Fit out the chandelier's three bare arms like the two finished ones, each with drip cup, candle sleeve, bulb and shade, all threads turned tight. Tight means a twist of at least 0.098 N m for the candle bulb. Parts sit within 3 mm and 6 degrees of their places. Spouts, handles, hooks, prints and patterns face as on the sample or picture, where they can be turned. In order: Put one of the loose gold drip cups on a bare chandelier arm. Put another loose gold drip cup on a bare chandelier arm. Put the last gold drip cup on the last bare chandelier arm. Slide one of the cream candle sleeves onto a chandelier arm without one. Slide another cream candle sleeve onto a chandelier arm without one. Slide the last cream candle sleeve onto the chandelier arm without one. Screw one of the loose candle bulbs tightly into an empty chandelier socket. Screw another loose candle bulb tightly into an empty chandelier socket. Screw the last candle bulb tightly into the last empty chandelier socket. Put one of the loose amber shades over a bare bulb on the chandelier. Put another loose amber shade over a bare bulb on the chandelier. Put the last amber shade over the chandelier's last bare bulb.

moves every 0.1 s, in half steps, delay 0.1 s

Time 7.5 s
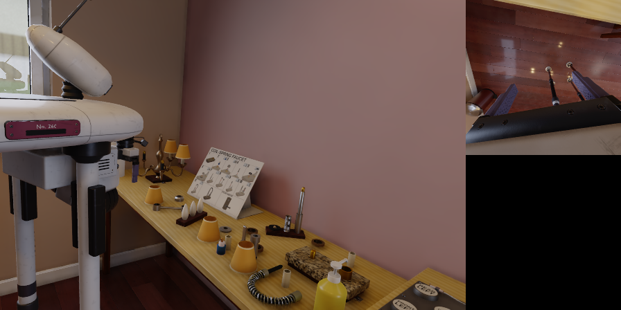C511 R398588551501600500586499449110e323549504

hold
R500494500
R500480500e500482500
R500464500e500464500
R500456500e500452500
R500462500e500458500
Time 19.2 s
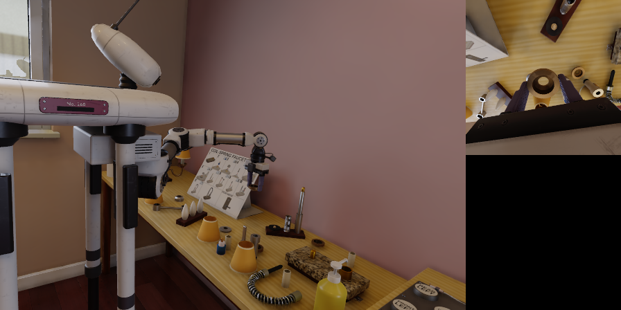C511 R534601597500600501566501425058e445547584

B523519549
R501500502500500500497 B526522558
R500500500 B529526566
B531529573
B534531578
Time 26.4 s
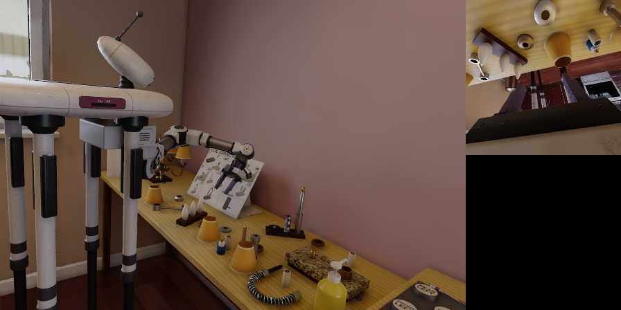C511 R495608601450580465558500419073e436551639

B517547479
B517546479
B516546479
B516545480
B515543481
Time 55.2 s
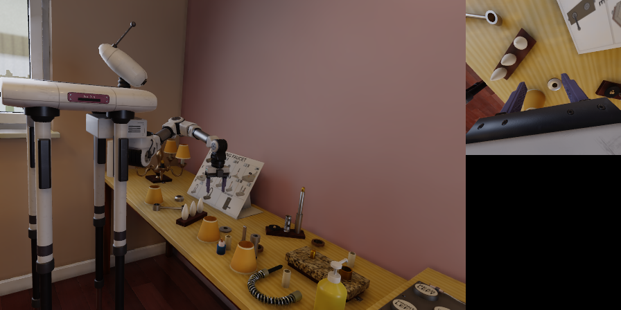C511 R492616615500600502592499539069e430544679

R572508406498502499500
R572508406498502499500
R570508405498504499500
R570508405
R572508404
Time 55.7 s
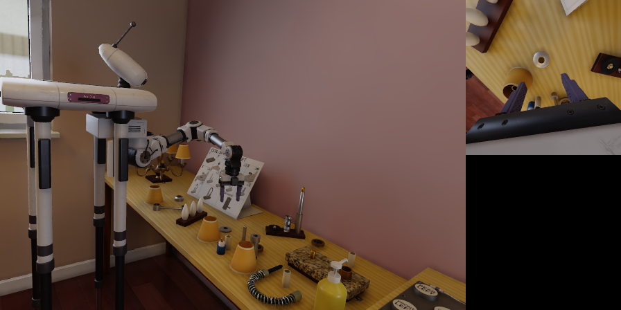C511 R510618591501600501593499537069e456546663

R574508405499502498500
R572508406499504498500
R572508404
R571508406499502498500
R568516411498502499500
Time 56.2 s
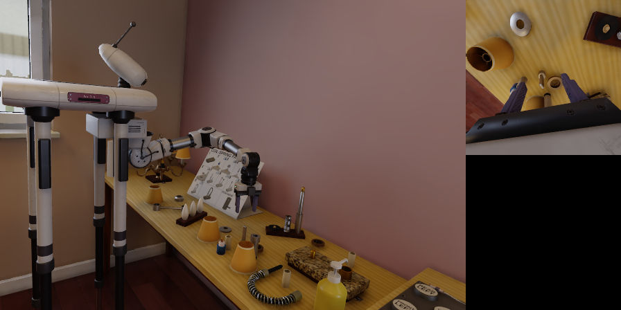C511 R528620568501600501594499534069e475550640

R561528422
R546552443499502498500
R531572462499502498500
R516588485
R507588496
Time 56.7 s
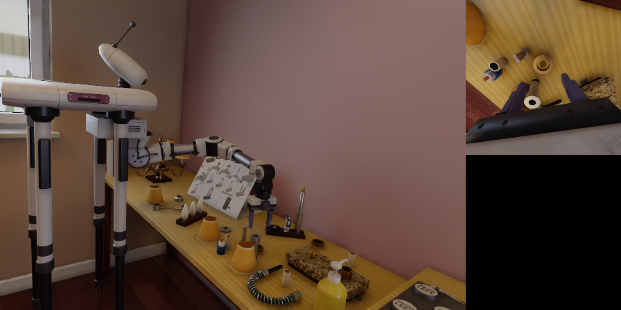C511 R541630550501600501594499533069e484559620

R502570501
R500546500
R500522500
hold
hold
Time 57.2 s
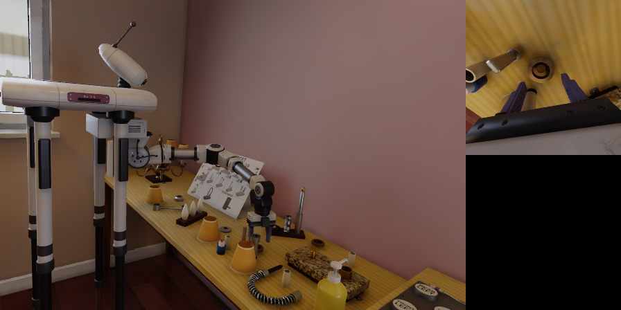C511 R541646549501600501594499533069e485567618

hold
R498504507
R495510512
R494520514
R495528512
R496534507
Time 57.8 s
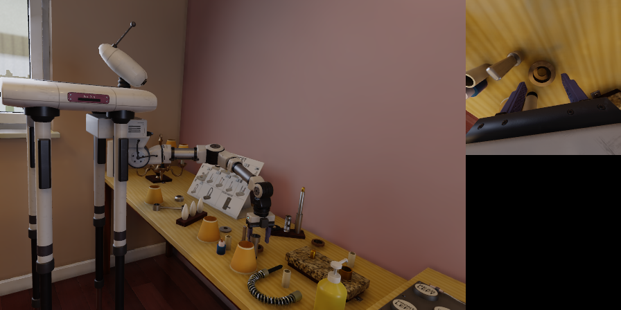C511 R541647551502600500594498533069e485568620

R497534503
R498526501
R502516499
R502506499
hold
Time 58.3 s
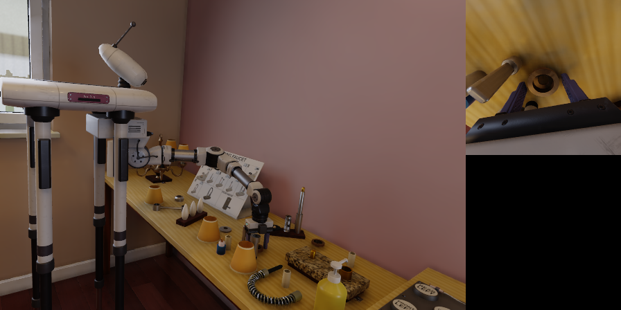C511 R540654552501600500594499533069e485571620

hold
R500500500500500500497
hold
hold
hold
R500500500500500500497
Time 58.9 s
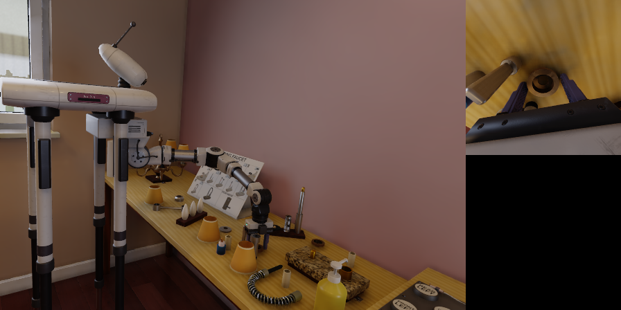C511 R540655552501600500595498533066e485571620

hold
R500500500500500500497
hold
R500500500500500500497
hold
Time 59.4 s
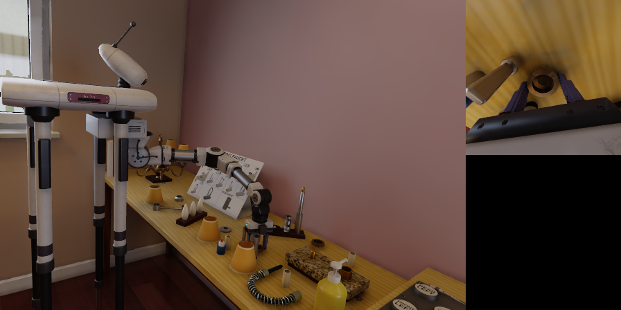C511 R540655552501600500595499533058e485571620

R500500500500500500497
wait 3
R500488500
R500470500
R500442500
R498420501
R498402501
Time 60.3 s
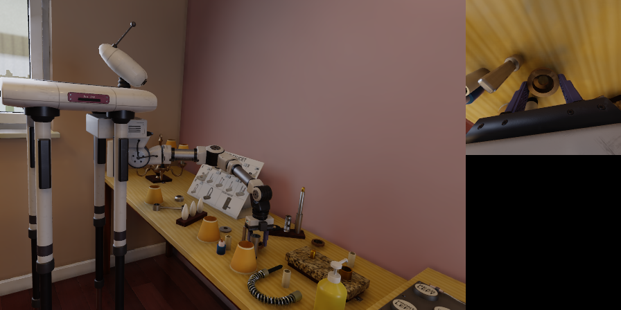C511 R540649552502600500594498533058e484568621

R499392502
R497392511
R495398526
R491412548
R489424570
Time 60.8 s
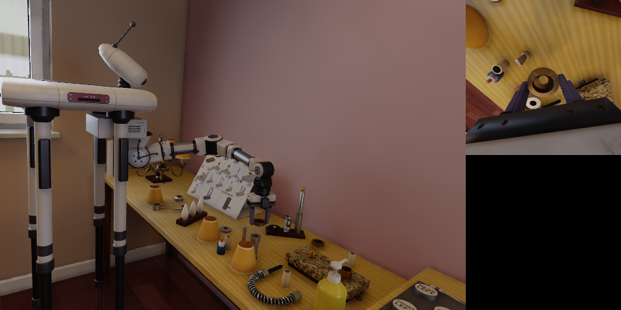C511 R540623554502600500594498533058e482555624

R486438587500498500500
R484442596
R484446601501498502500
R484444603502498501500
R484444601
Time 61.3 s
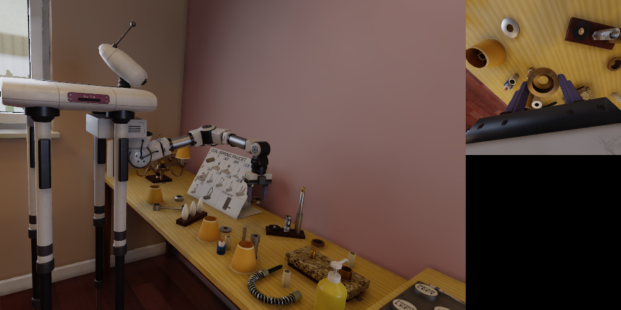C511 R536607576502600500594498534058e473546641

R484446601
R484446601501498502500
R484446603
R486444600
R486444600500498500500
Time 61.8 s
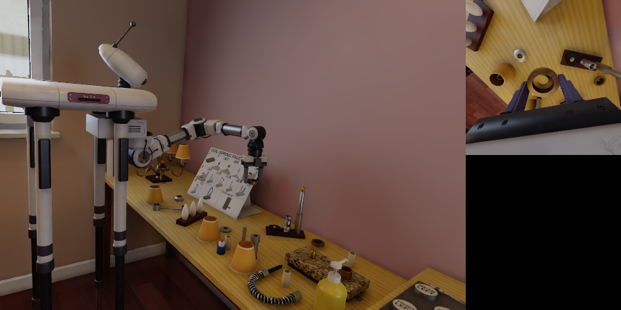C511 R532593601501600500594499535058e460540655

R486444600
R484444603502498499500
R484444601
R486444600
R486444600501498502500
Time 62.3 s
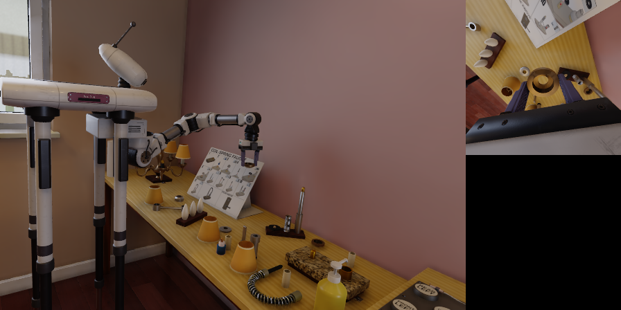C511 R528579626502600501593498537058e447535665

R485446598
R487450591
R488456581
R492466559502498499500
R495478539
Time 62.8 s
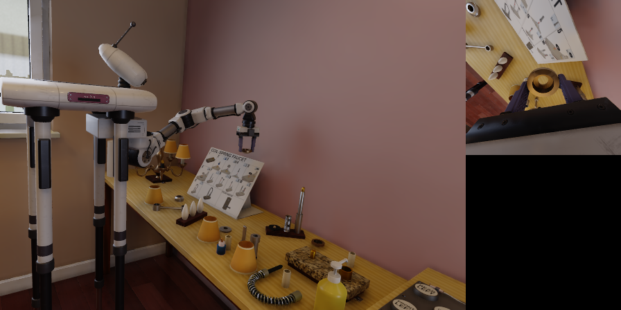C511 R525566650501600500593499537058e439532668

R497490518
hold
R500500500
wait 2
B500501502
B501503510
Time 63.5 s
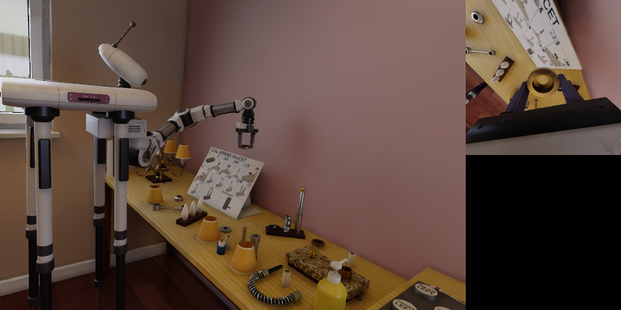C511 R524563655501600501592499538058e438531668

B502506521
B503509533
B504512544
B504515554
B505517563
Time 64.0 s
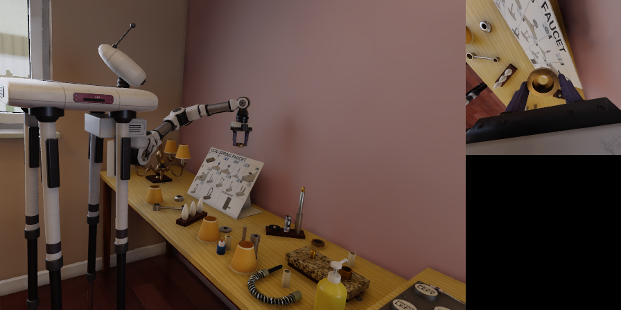C511 R515563672501600501589499546058e428531679

B505519570
B506520576
B506522580
B506523582
B506523583
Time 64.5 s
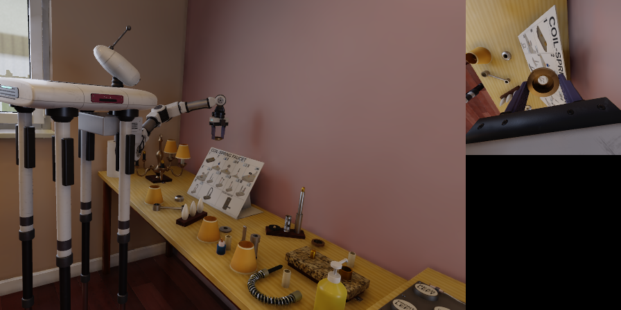C511 R479563718501600501575499566058e394531703

B505522582
B505521579
B505520575
B505519569
B505517561
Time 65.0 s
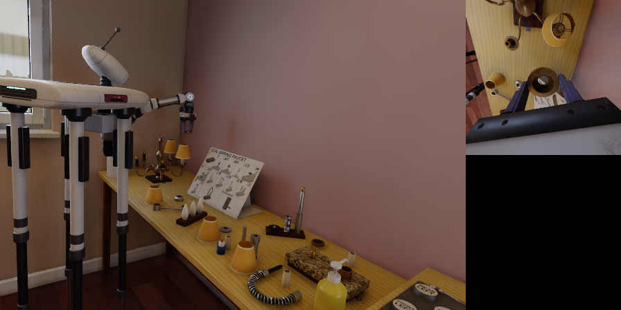C511 R426563758500600501554499584058e348531720

B504514552
B504511542
B503508531
B502505519
hold
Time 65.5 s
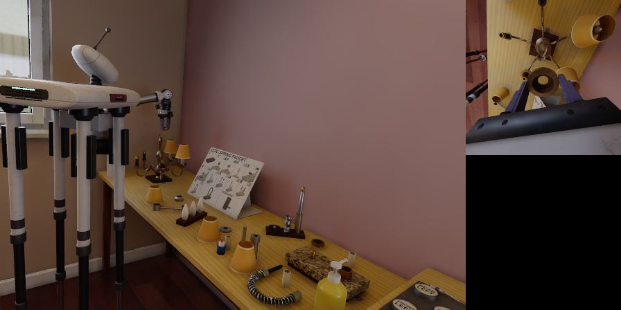C511 R388563775500600501539499592058e318531724

hold
hold
hold
hold
R492500507
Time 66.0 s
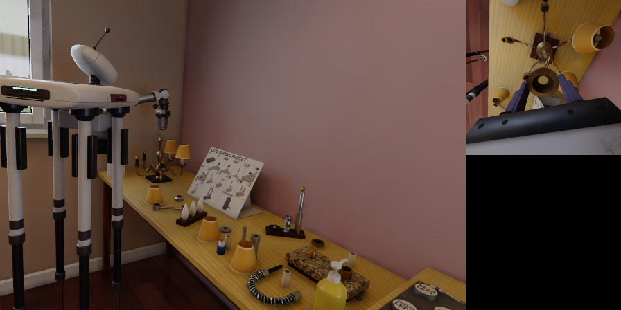C511 R386563776500600502538499593058e316531724

R480502516
R461508532
R446512545
R433522557
R429532563
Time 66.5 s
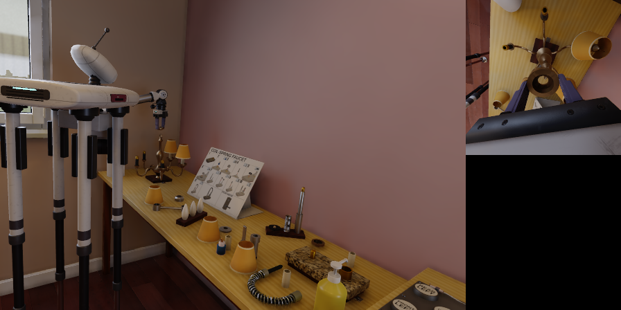C511 R379564782500600501537499593058e314532724

R430550560
R433562557
R438574551
R442576550
R446572545
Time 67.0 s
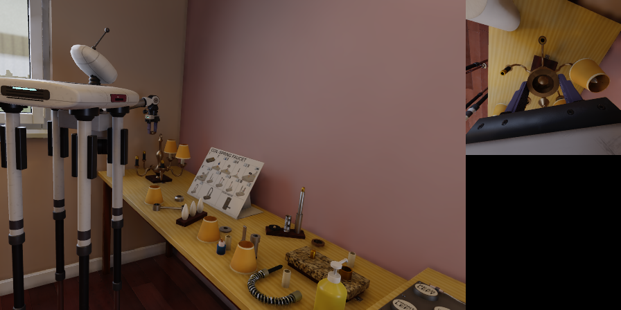C511 R362577796500600501538499593058e308540726

R455562540
R467544529
R480528518
R490514507
hold
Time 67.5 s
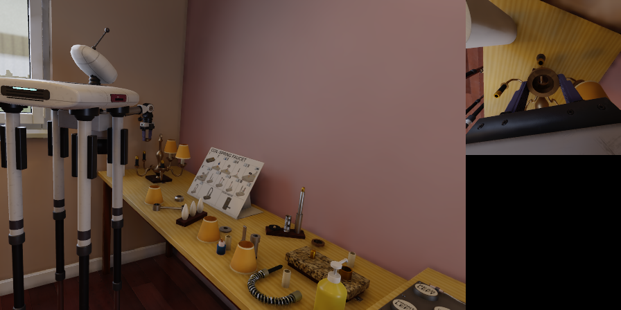C511 R352591804500600501538499593058e305548728

hold
R500498500
hold
R497496503
R487490506
R474480512
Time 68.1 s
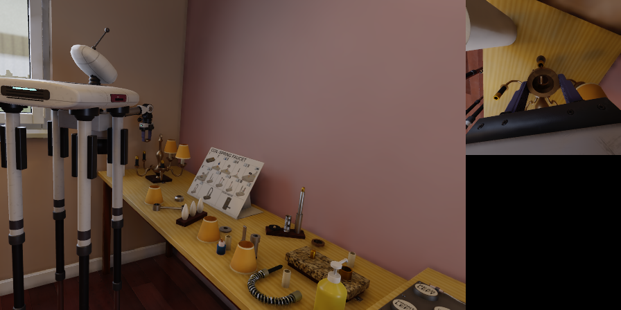C511 R351592805500600501538499593058e305548728

R461472516
R459472518
R465478515
R478486509
hold
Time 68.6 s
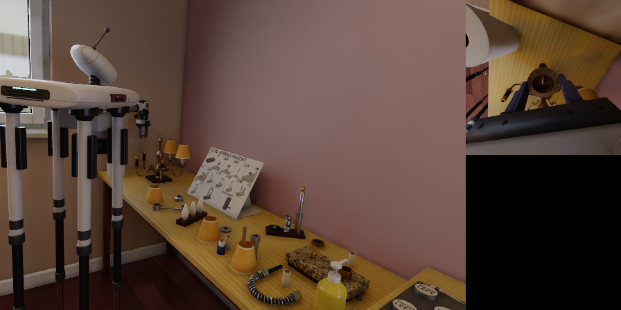C511 R343586808500600501538499593058e305546727

hold
R501498502
hold
R500500500
hold
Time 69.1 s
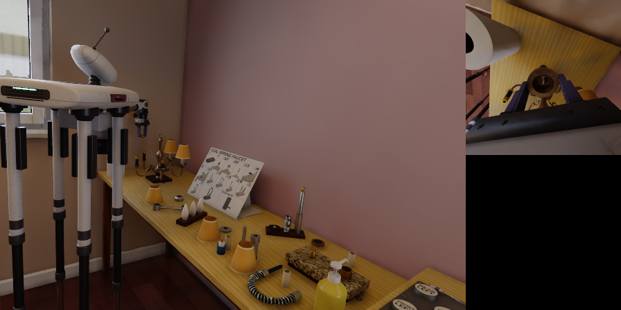C511 R342585809500600501538499593058e306545727

hold
R504508499
R507518496
R512536492
R516550489
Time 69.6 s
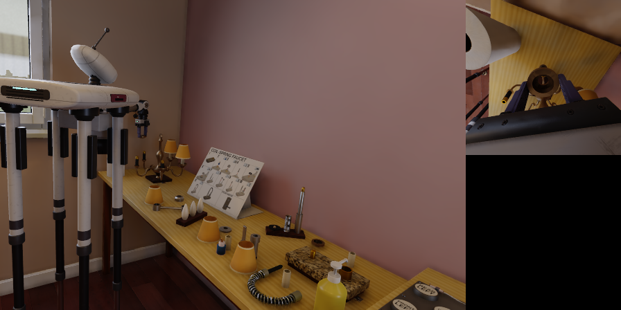C511 R342587808500600501538499593058e305546727

R519560486
R521562486
R519560488
R516556489
R508548493500502500500
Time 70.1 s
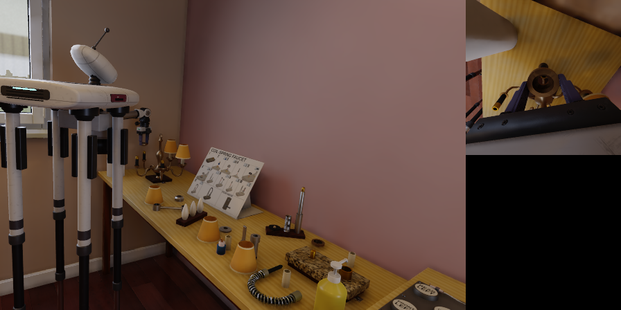C511 R347601805499600501538499593058e301552727

R503540497
R502532499
R502530499
R500534500
R498546501
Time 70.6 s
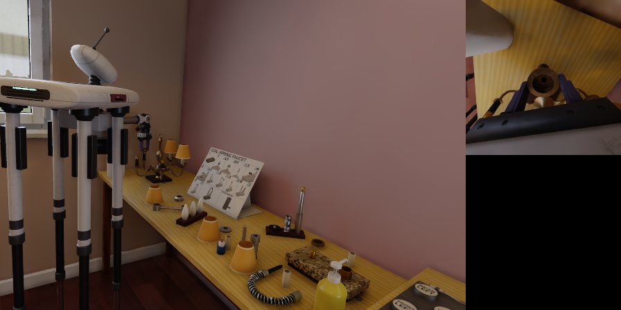C511 R349610805500600502539498592058e299557728

R498552501
R498554499
R498548499
R498540501
R498526501
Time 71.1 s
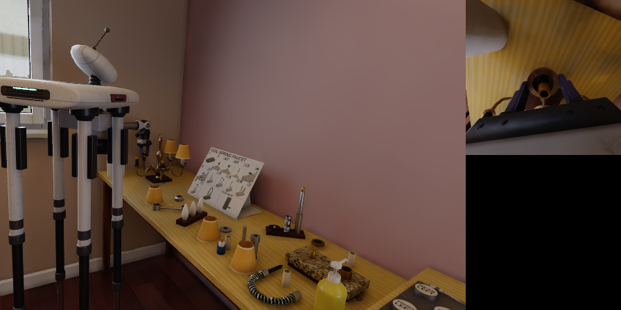C511 R348622805500600502539498592058e298563728

R498514499
R498506499
hold
hold
R498506499499498502511
hold
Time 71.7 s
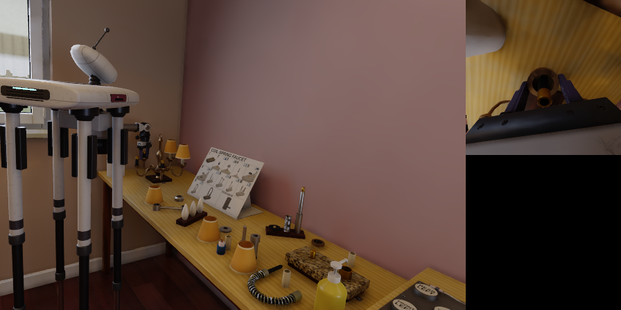C511 R348625805500600502539498592058e298564728

hold
hold
hold
hold
hold
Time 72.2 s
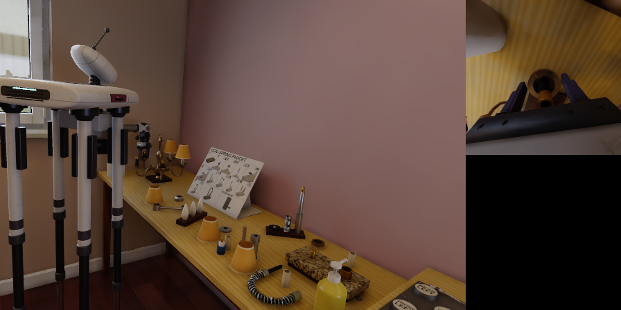C511 R348626804499600501538499593069e298564728

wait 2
R500486500
R500470500
R500442500
R501418498
R497400488
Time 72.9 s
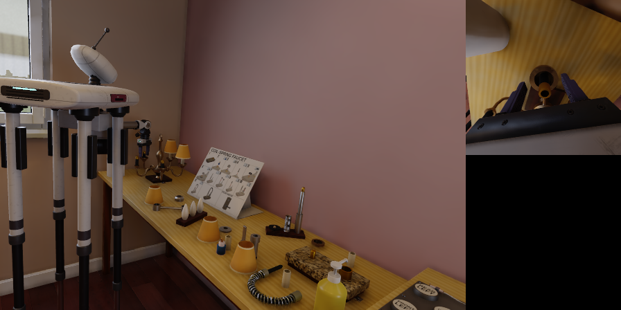C511 R348618805499600501538499593069e299562728

R489394478
R479396462
R475400449
R468406441498502501500
R466408435
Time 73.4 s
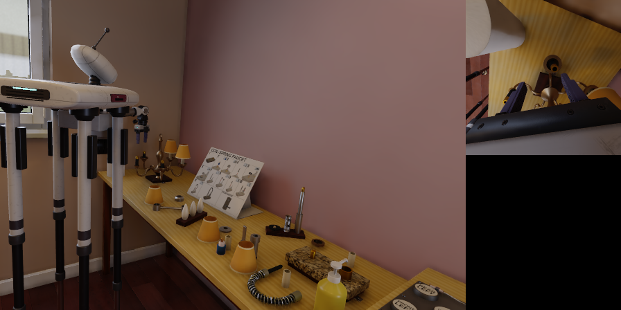C511 R344593796499600502538499593069e294549723

R466408433
R466408435
R467414439498498501500
R472426446
R480446460
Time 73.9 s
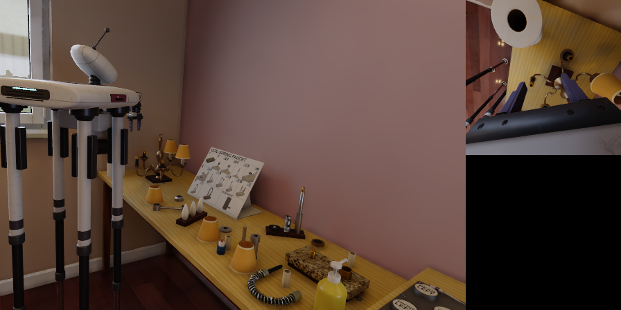C511 R336570781499600501538499593069e285537712

R486466475
R493484490498500501500
hold
hold
hold
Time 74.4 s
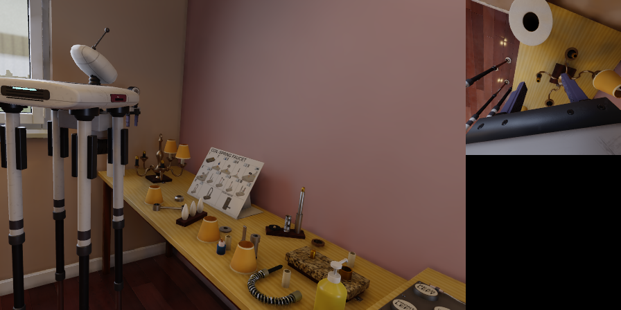C511 R333564776499600500538500593069e282533707

R500500500
B500499499
B499497497
B498494494
B497491491
B497488488
